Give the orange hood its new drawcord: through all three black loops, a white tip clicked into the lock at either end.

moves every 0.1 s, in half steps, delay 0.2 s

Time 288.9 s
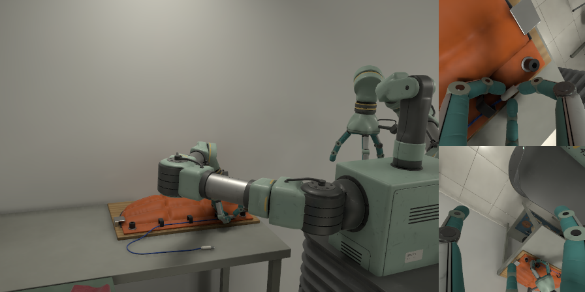C514 R610584563500600500408500461142t500418647i571541647m429541647e664550599 L518642589537592508590462520024t500520633i517490633m483491633e480584516

Lt500495500i496502500m505502500
Lt500495500i496502500m505502500
Lt500501500i495502500m505502500
Lt500501500i499500500m501501500
Lt500498498i497501497m503502497
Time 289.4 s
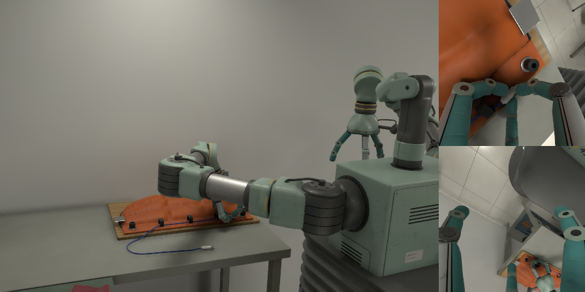C514 R610584563500600500408500461142t500418647i571541647m429541647e664550599 L519642589537592508590462520013t500515633i513493633m488493633e480584516

Li497501497
hold
hold
L508472503500496500500t500499500
L518450509502488499500
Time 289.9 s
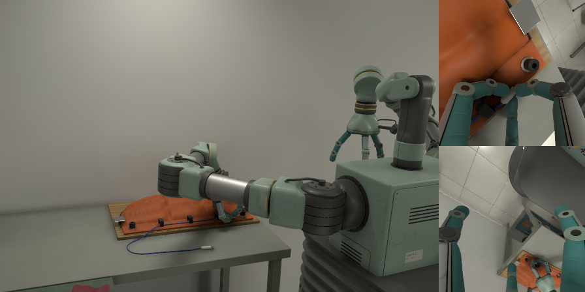C514 R610584563500600500408500461142t500418647i571541647m429541647e664550599 L519642589537592508590462520012t500514631i512494632m488494632e480584516

L534444519501470497500
L549458528503454496500
L560480533502442495500m504501498
L564496536504442494500
L551502527504458494500
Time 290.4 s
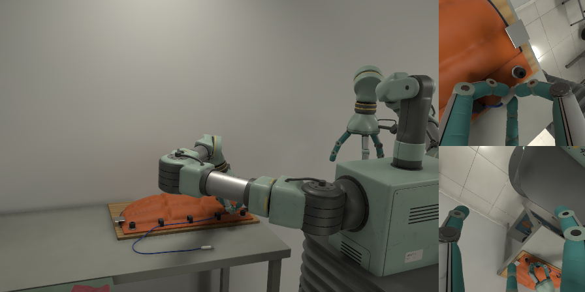C514 R610584563500600500408500461142t500418647i571541647m429541647e664550599 L524635593536592516584460537012t500514632i512494632m488494632e481582516

Li496500498
L513498505501490497500
hold
Lm503500498
hold
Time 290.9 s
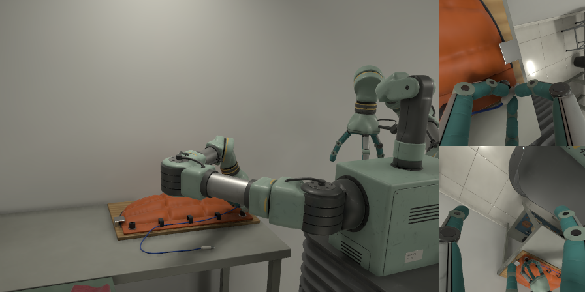C514 R610584563500600500408500461142t500418647i571541647m429541647e664550599 L530636597535591524575458551012t500514632i512493632m488494632e482584518

L501498497502500499500
L496502497505502493500
L493506495512506483500
L490510494516510477500
L488510494519510475500i497501499m503500499
L491508495514508482500i499500500m501500500
